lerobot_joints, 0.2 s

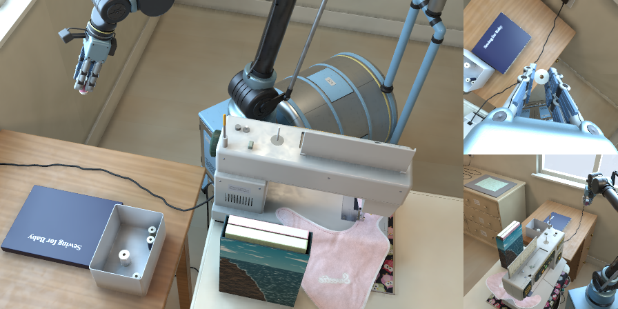R joints 4 -14 86 -7 66 -162, 780 -62 333, 38 -14 -91, -34 -94 0, 27. Camera 1025 984 1301, -36 -51 -78, -84 54 3
{"j1.pos": 3.7, "j2.pos": -13.8, "j3.pos": 86.2, "j4.pos": -6.9, "j5.pos": 66.2, "j6.pos": -162.4, "grip.pos": 22}

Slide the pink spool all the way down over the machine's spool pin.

{"j1.pos": 0.8, "j2.pos": -17.2, "j3.pos": 80.2, "j4.pos": -6.2, "j5.pos": 65.6, "j6.pos": -164.0, "grip.pos": 13}
